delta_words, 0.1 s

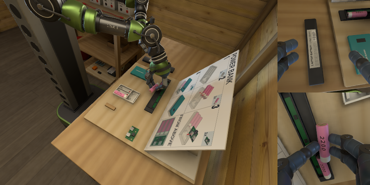R 117 486 442, -1 100 1, -77 -1 64, 13, tips 0 -15 145, 12 15 146, -12 15 146. L 111 435 690, 53 71 -46, -66 0 -76, 80, tips 0 49 145, 12 -48 146, -12 -48 147. Base. Camera 555, 6 77 63, 100 -8 0

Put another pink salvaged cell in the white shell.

R left 37 up 4 away 3 cw 21 tipleft 1 close 13t500504499i500497499m500496499 L right 0 close 1t500500500i500500500m500500500 B500500500
